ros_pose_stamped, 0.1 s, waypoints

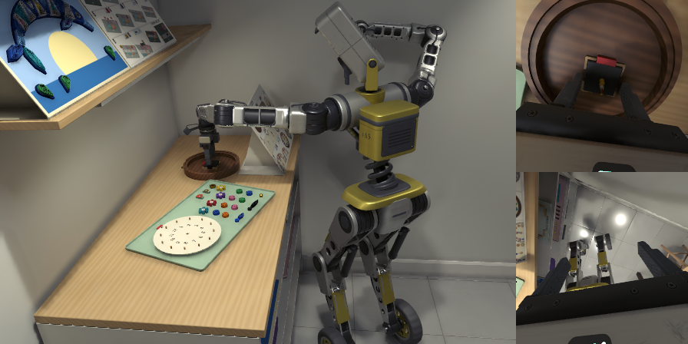R 359 -184 301, 0 0 -100, 0 -100 0, 110. L 492 467 45, 0 0 -100, 83 -55 0, 61. Base. Camera -1215 955 823, 83 -34 -44, -41 -91 -7
right_pose: {position: {x: 0.3589, y: -0.1844, z: 0.3014}, orientation: {x: -1.000, y: 0.000, z: 0.000, w: 0.000}}
right_gripper: {position: 0.1100}
left_pose: {position: {x: 0.4921, y: 0.4674, z: 0.0447}, orientation: {x: 0.881, y: 0.472, z: 0.001, w: 0.001}}
left_gripper: {position: 0.0612}
base: {forward: 0.0000, left: 0.0000, turn_left: 0.000}

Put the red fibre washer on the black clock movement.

right_pose: {position: {x: 0.3591, y: -0.1847, z: 0.3014}, orientation: {x: -1.000, y: 0.000, z: 0.000, w: 0.000}}
left_pose: {position: {x: 0.4711, y: 0.4799, z: 0.0905}, orientation: {x: 0.881, y: 0.473, z: -0.002, w: 0.002}}
left_gripper: {position: 0.0302}
base: {forward: 0.0003, left: 0.0001, turn_left: 0.000}
